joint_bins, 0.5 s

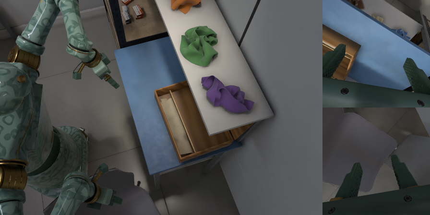R joints 141 73 -100 133 -130 115 -53, 485 -323 140, 35 -12 -93, 89 -27 37, 50. L joints 153 44 -104 125 -103 94 -102, 490 152 193, 35 -7 -94, -43 87 -22, 100. Torso joints 129. Base. Camera 655 -409 1144, 3 39 -92, 100 -8 0

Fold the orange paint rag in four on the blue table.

128 128 128 128 128 128 128 117 126 135 145 123 109 160 172 232 128 128 128 128
